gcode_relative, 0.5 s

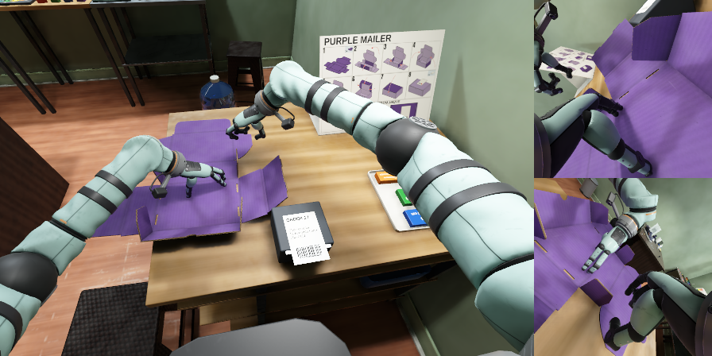R 626 -51 923, 12 0 -99, 11 99 1, 28, tips 13 11 90, 13 67 91, 5 36 62. L 541 77 833, 1 -3 -100, -25 97 -3, 81, tips 12 12 103, 17 -89 104, 2 -87 105. Base. Head -10 46. Camera 123 -12 1387, 61 -12 -78, -17 -99 2

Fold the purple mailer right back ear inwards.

T1 G91 G1 X0.6 Y-5.2 Z-0.4 A0.0 B0.0 C0.0 S27.9
T2 G91 G1 X-0.2 Y-1.9 Z-1.9
T2 M100 (thumb) 1.2 -2.6 0.8
T2 M100 (middle) 2.3 3.1 1.2
